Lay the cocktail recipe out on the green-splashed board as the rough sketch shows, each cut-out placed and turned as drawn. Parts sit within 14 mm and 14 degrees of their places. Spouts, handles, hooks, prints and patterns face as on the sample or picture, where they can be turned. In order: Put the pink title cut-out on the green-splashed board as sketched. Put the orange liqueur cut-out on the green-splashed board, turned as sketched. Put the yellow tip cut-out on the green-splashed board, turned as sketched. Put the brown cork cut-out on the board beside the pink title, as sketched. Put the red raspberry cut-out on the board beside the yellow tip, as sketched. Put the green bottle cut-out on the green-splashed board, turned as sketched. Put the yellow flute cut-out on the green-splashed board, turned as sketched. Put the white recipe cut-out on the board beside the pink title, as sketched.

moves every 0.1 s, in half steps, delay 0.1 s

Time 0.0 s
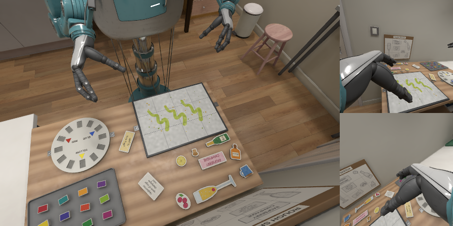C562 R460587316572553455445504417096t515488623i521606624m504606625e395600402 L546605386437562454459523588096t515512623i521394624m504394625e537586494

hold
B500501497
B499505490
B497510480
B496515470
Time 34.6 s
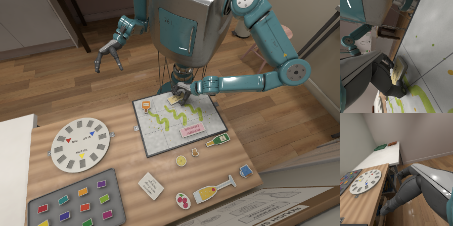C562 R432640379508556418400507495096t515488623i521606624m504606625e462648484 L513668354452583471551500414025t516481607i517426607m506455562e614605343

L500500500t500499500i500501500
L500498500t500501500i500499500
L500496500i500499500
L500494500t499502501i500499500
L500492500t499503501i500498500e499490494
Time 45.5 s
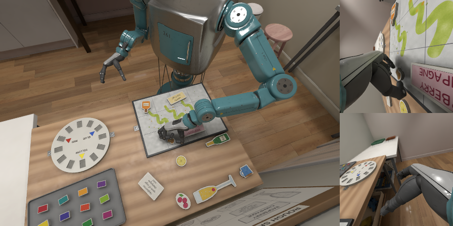C562 R431659378510559420401509495096t515488623i521606624m504606625e462661483 L506665296487583445597499476029t516484607i516422608m506457570e604613332

L506468456500472500500t499505505i499496505m500500502e489492491
L506478444500466500500i499496505e483496489
L506490436500464500500
L506498436497466500500
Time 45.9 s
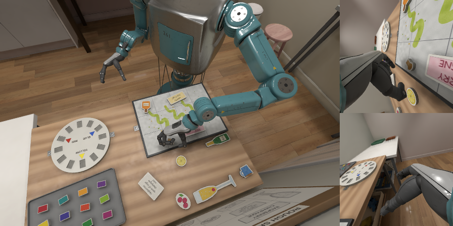C562 R431659378510559420401509495096t515488623i521606624m504606625e462661483 L508658288498583444600499495035t515487611i515419612m506456574e602612330

L507500435497466500500
L507500435500464500500
L509500433500464500500
L509500433498466499500
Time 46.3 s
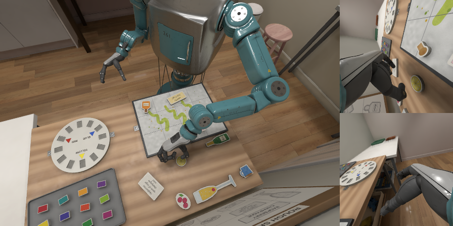C562 R431659378510559420401509495096t515488623i521606624m504606625e462661483 L510658273513583445598499522036t515488612i515418613m506456574e595614328

L507500432498466499500
L506500434498464499500
L507500435497464500500
L509500433497466500500
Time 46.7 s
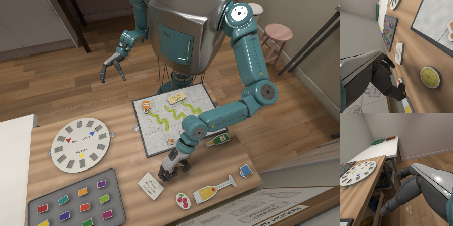C562 R431659378510559420401509495096t515488623i521606624m504606625e462661483 L512658259527582450589499546036t515488612i515418613m506456574e585616326

L507500435498466499500
L507500439498466499500
L505508451498470499500
L504514462498478499500
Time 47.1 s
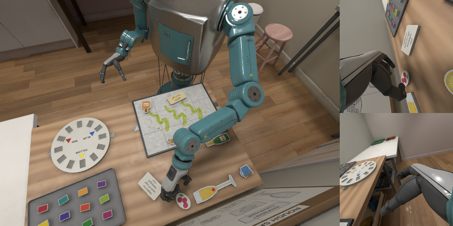C562 R431659378510559420401509495096t515488623i521606624m504606625e462661483 L515658246539582458574499568036t515488612i515418613m506456574e572615324

L502510478497488500500
hold
L500502500500500500500
hold
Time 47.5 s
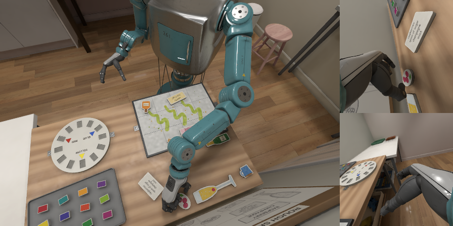C562 R431659378510559420401509495096t515488623i521606624m504606625e462661483 L515660241544582462566500575036t515488612i515418613m506456574e565615324

hold
L509512495
L517524488
L518532486
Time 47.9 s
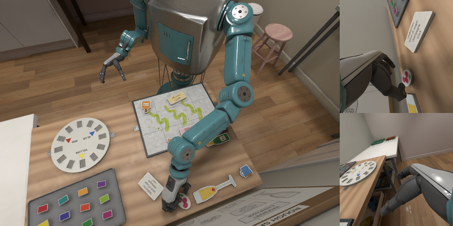C562 R431659378510559420401509495096t515488623i521606624m504606625e462661483 L516661240544582462566499575036t515488612i515418613m506456574e565615324

L513530490
L509526495
L505522496t501497496i501503496
L502518497t501495495i501505495
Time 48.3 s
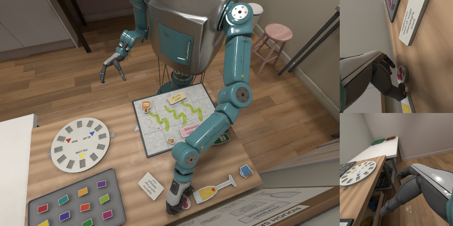C562 R431659378510559420401509495096t515488623i521606624m504606625e462661483 L519667238544582462566499575036t515488612i515418613m506456574e564617325

L504514495
L505510496t500496498i500504498
L504508498t500496499i500503499
Lt501495500i501505500
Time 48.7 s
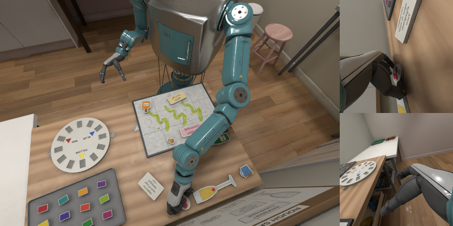C562 R431659378510559420401509495096t515488623i521606624m504606625e462661483 L520670237544582462566499575028t516483607i516423608m506456574e563618326

L501504498t501497500i501505500
Lt500500499i500502500
Lt500497499i500503499m500500498
L502496501t500495498i501505498m500500497
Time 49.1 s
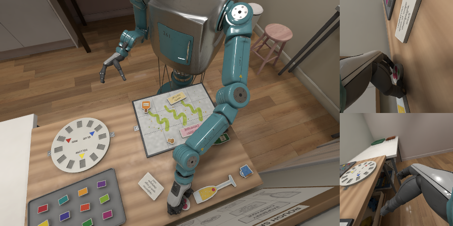C562 R431659378510559420401509495096t515488623i521606624m504606625e462661483 L520671237543582462566500575025t516481607i516425608m506456574e563618326

L502486501m500500497
L500474500t501494499i501506499m500500497
L500470500m500500497
L500482500m500500497
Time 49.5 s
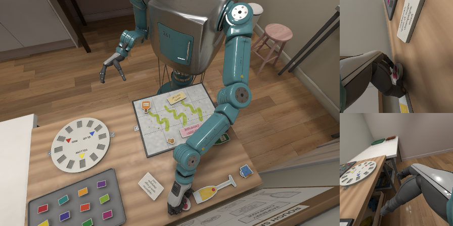C562 R431659378510559420401509495096t515488623i521606624m504606625e462661483 L520668237544582462566499575024t516480606i517426607m506456571e564617325

L500494500t500495499m500500497
hold
Li501506498m500500497
L499496502500502500500t500498500i500503499m500500497
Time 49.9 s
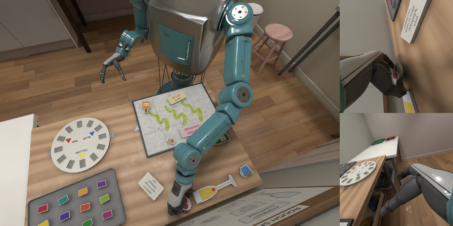C562 R431659378510559420401509495096t515488623i521606624m504606625e462661483 L520666237544582462566499575024t516480606i517426608m506456567e565616325

L497484513500512500500i500502499m500499498e531492496
L496472528500522500500i500503499m500499500
L493468542500530500500t500497499
L488472554500534500500t500496499i501505499m500500499
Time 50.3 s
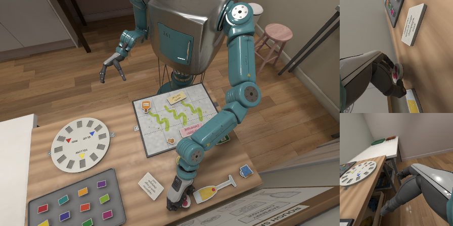C562 R431658378510559420401509495096t515488623i521606624m504606625e462661483 L519661241539582457574499567025t516480607i516425607m506455565e571615324

L488478561500536500500
L489484563502538501500t500495499i501506498
L487494563502538501500
L487498563502538501500t500494499m500499499
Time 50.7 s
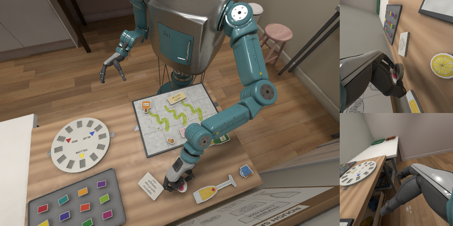C562 R431659378510559420401509495096t515488623i521606624m504606625e462661483 L516657254526581448590500545024t516480606i517426607m506456564e585615326

L487502563501538498500
L487500563500536500500
L487500563502536501500
L488502561503538500500
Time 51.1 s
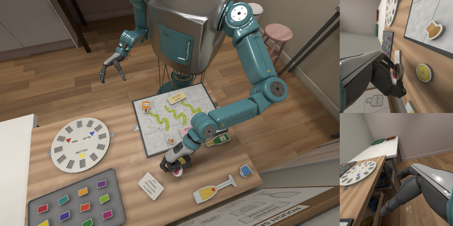C562 R431659378510559420401509495096t515488623i521606624m504606625e462661483 L512657267511581443598499518025t516480606i517426607m506455563e595614328

L488500561500538500500
L488500561500536500500
L488500561500536500500
L486502560503538500500
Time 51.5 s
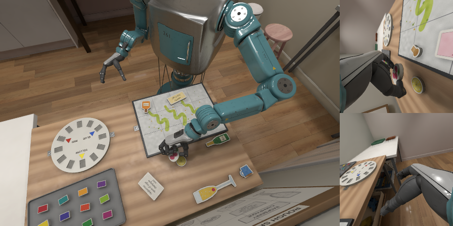C562 R431659378510559420401509495096t515488623i521606624m504606625e462661483 L509657280495581442600499491025t516480606i517426607m506455563e601612330

L486502560503538500500
L486500560500536500500e512486501
L487500563500538500500
L486498560500538500500
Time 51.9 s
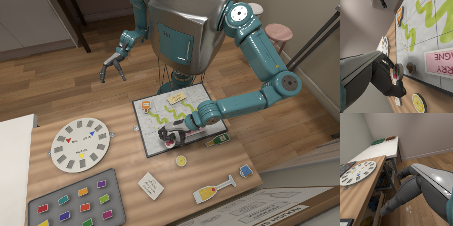C562 R431659378510559420401509495096t515488623i521606624m504606625e462661483 L505657294480581446593499464025t516480606i517426607m506455563e604609331

L487500559502536501500
L486500560502536501500
L486500560500538500500
L486500560500538500500
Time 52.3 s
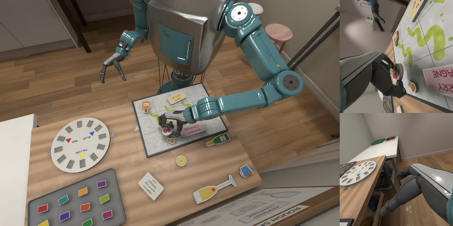C562 R431659378510559420401509495096t515488623i521606624m504606625e462661483 L502657307465581453580500440025t516480606i517426607m506455563e605609331

L486500560501538498500
L486502557501538498500
L484508556500538500500
L487516553500536500500
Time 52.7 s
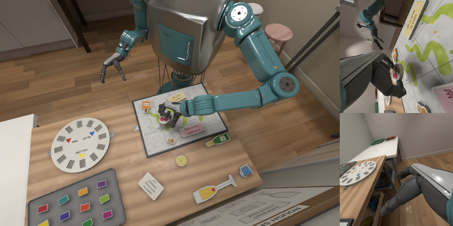C562 R431659378510559420401509495096t515488623i521606624m504606625e462661483 L498657320454582465560499420025t516480606i517426607m506455563e602610330

L490522545500536500500
L492524537500532500500
L493526525502526501500
L496528515501518498500
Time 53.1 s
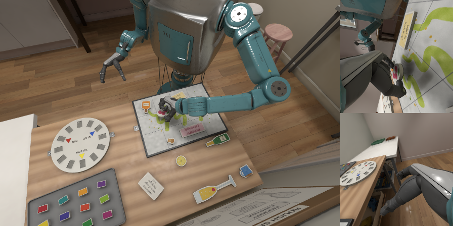C562 R431659378510559420401509495096t515488623i521606624m504606625e462661483 L496662330447581477538499407025t516480606i517426607m506455563e598614330

L497528508
L499524502500502500500
L500516500
L501510498e500496497
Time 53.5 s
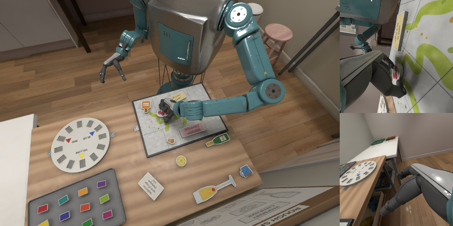C562 R431659378510559420401509495096t515488623i521606624m504606625e462661483 L495667332446582481532499405025t516480606i517426607m506455563e595617330

Le500494497
hold
hold
hold
Lt500497499i500503499
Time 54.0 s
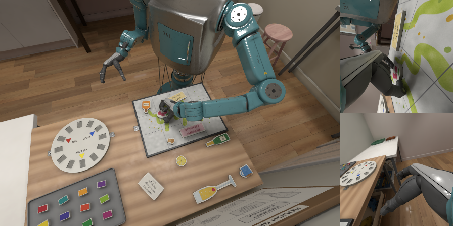C562 R431659378510559420401509495096t515488623i521606624m504606625e462661483 L496668331446582481532499405025t516480606i517426607m506455563e595617330

L500498500t501500500i500501500
L500496500t499501500i500499500
L500496500t498502501i500499500
L500496500t498502501i500498500
L500492500t500503501i500497500
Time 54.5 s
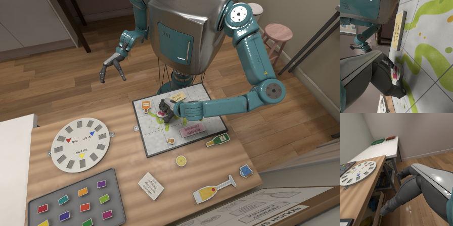C562 R431659378510559420401509495096t515488623i521606624m504606625e462661483 L496668332446582481532499405027t515482607i516424607m506455563e595617330

L500482500t500506504i499494505m500501504
L503472500t500505504m500502507
L519462492i499497504m500502507
L539460482t501497497i500503496m500501508
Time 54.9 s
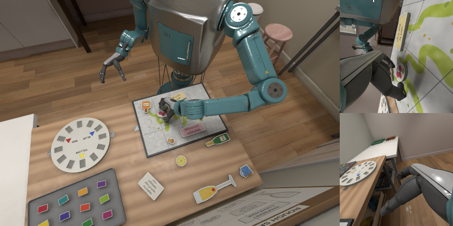C562 R431659378510559420401509495096t515488623i521606624m504606625e462661483 L496664331446582481532499405034t515487610i515419611m506456566e596615329

L563472471500498500500t500497499i500503499m500500505
L580484466t501498497i501502497
L591494461501498498500t500499499i500501499
L593498458t500497499i500504498m500500499
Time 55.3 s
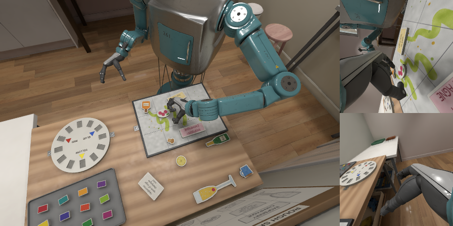C562 R431659378510559420401509495096t515488623i521606624m504606625e462661483 L508658326446582480533499406031t515485609i515421610m506457574e607610332

L593500458t500499500i500501500m500500501
L593500458500498500500t500500499i500500499
L594500457
L594500457501498498500i500499499
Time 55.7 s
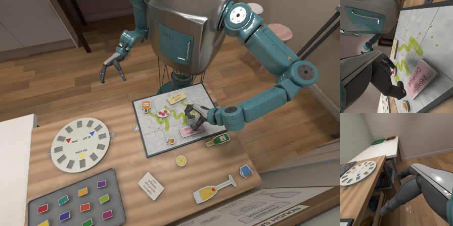C562 R431659378510559420401509495096t515488623i521606624m504606625e462661483 L529657317446582480535500406028t515483608i516423608m506457574e619603339

L594502457500498497500
L595502460
L591506461500498500500
L583512461500496500500
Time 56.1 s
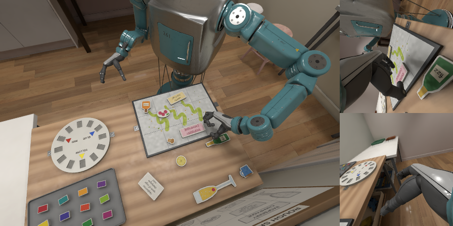C562 R431659378510559420401509495096t515488623i521606624m504606625e462661483 L549657308447582479536499407030t515484607i516422607m506457575e625598344

L569516467
L551516476
L529512489
hold
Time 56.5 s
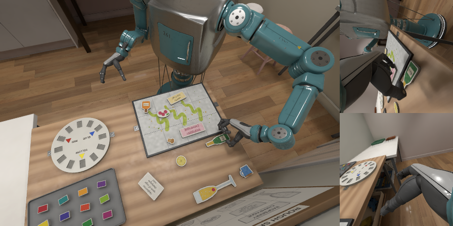C562 R431659378510559420401509495096t515488623i521606624m504606625e462661483 L564660301447582478537499407030t515484607i516422607m506457575e627596346

hold
hold
L492512491
L485526483e482516484
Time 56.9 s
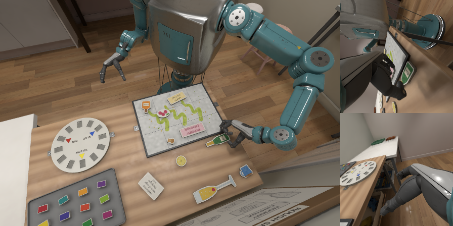C562 R431659378510559420401509495096t515488623i521606624m504606625e462661483 L566661301448582478537499407030t515484607i516422607m506457575e627597346

L483534482501498498500
L487532485
L493526492
L499518494
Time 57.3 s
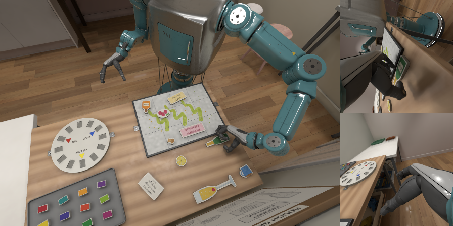C562 R431659378510559420401509495096t515488623i521606624m504606625e462661483 L563668297448583478538500407030t515484607i516422607m506457575e623601342

L503512492
L506512489
L505514486
L505514486t501498499i501505501
